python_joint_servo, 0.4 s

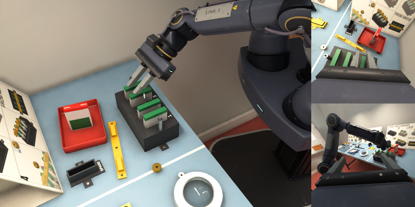R joints 18 -50 -10 139 57 79 91, 222 -141 1185, 55 82 -15, 81 -57 -13, 110. L joints -23 41 15 93 -85 56 -69, 592 32 1001, 71 19 -68, 41 -90 17, 21. Torso joints 479. Camera 653 658 1603, -13 -67 -73, -97 22 -3
right.servo_j([0.320, -0.868, -0.173, 2.426, 0.990, 1.373, 1.592])
right.gripper.move(0.110)
left.servo_j([-0.395, 0.718, 0.254, 1.629, -1.483, 0.970, -1.197])
left.gripper.move(0.021)
torso.move(0.479)

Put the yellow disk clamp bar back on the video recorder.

right.servo_j([0.320, -0.867, -0.175, 2.430, 0.990, 1.372, 1.588])
left.servo_j([-0.249, 0.757, 0.328, 1.455, -1.242, 0.976, -1.276])
torso.move(0.480)
